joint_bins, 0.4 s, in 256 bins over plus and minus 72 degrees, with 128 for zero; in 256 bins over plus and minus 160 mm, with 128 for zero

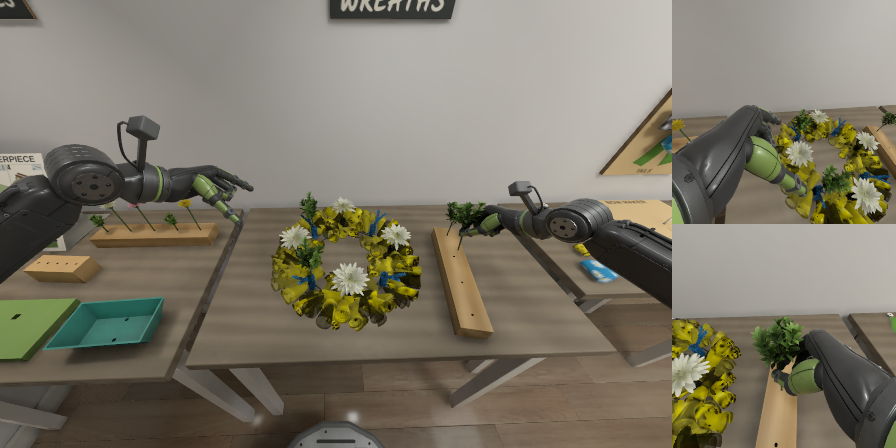R joints 55 75 -54 101 75 -47 58, 541 -345 132, 17 52 -84, 94 -35 -3, 0, tips 21 41 123, 19 55 124, 6 43 74, -9 40 66, -21 39 59. L joints 66 68 -46 116 84 -58 66, 492 195 268, 6 -70 -71, -100 -9 0, 72, tips 15 12 123, 15 -105 124, 6 -43 75, -10 -40 66, -21 -39 59. Torso joints 407. Base. Camera 106 0 544, 75 0 -66, 0 -100 0

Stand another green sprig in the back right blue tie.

136 120 132 125 132 118 122 0 128 128 128 128 128 128 128 128 128 128 128 128 128 128 128 128 128 128 128 128 128 128 191 128 128 128 128 128 128 128 128 128 128 128 128 128 128 128 128 128 128 128
